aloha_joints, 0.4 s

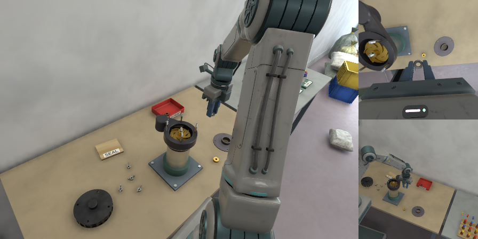R joints 55 23 3 107 -1 49 -47, 348 -379 1040, 1 0 -100, -9 -100 0, 24. Torso joints 579. Base. Camera 65 210 1529, 45 -61 -65, -75 -66 10
[0.966, 0.409, 0.052, 1.874, -0.021, 0.857, -0.813, 0.22, 0.579, 0.000, 0.000, 0.000]

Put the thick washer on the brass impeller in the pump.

[0.817, 0.253, 0.090, 2.003, -0.022, 0.887, -0.625, 0.00, 0.579, 0.000, 0.000, 0.000]
